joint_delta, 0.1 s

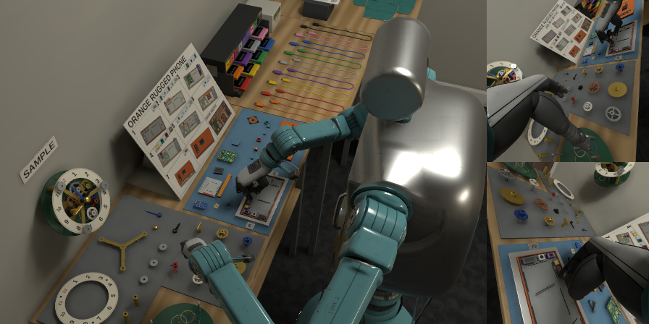R joints 28 22 -49 115 17 -76 24, 421 -43 31, 0 0 -100, 84 54 1, 0, tips 21 44 80, 17 47 124, 6 44 74. L joints 22 73 -20 123 76 -59 -3, 422 302 150, 0 0 -100, -77 64 0, 96, tips 15 12 123, 21 -106 124, 4 -106 125. Torso joints 317. Base. Camera 88 891 1253, 24 -64 -73, -94 -34 -1

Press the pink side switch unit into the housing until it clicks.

R515514497489553523453500t500500500i500500501m500500500 B500500500
